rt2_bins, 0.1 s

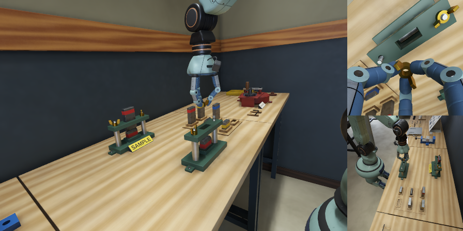R 356 -90 1035, 1 1 -100, 91 42 1, 12, tips 0 -15 145, 14 8 145, -10 7 144. Base. Camera 81 411 1160, 60 -75 -28, -79 -61 -9

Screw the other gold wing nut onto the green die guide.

0 124 116 125 128 128 128 233 128 128 128 128 128 128 128 128 128 128 128 128
